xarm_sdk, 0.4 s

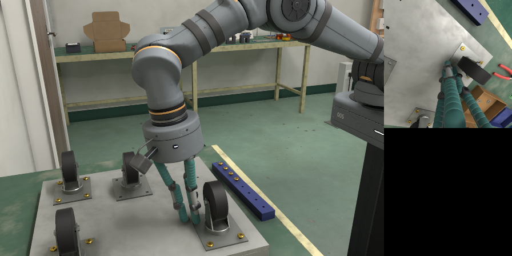R 606 121 827, -16 3 -99, -97 17 16, 14. Base. Camera 754 651 1215, -26 -90 -36, -96 29 -2
arm.set_servo_cartesian([605.8, 121.2, 827.0, 170.7, 0.2, -100.0])
arm.set_gripper_position(95)
base.move(0.0, 0.0, 0.0)

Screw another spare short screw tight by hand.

arm.set_servo_cartesian([604.1, 116.2, 826.9, 170.8, -0.1, -133.9])
arm.set_gripper_position(3)
base.move(0.0, -0.1, 0.0)
